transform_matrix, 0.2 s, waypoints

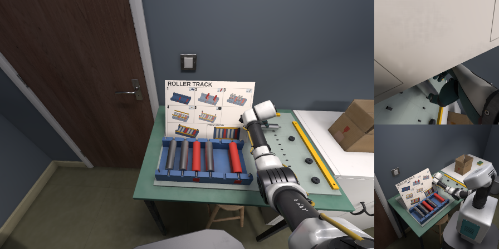R 579 -555 67, -10 -52 -85, 96 -26 5, 41, tips 15 19 125, 24 74 125, 6 75 125, -10 40 66, -21 39 59. Base. Camera 72 -22 653, 69 -14 -71, -20 -98 0
matrix: 0.246 0.965 -0.096 0.579 0.812 -0.259 -0.522 -0.555 -0.529 0.050 -0.847 0.067; gripper: 0.041; thumb: 0.015 0.019 0.125; index: 0.024 0.074 0.125; middle: 0.006 0.075 0.125; ring: -0.010 0.040 0.066; little: -0.021 0.039 0.059
base: 0.000 0.000 0.000

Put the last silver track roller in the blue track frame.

matrix: 0.245 0.965 -0.097 0.580 0.812 -0.259 -0.522 -0.555 -0.529 0.050 -0.847 0.064; thumb: 0.015 0.018 0.125; index: 0.024 0.076 0.125; middle: 0.006 0.076 0.125; ring: -0.010 0.041 0.065; little: -0.021 0.039 0.060
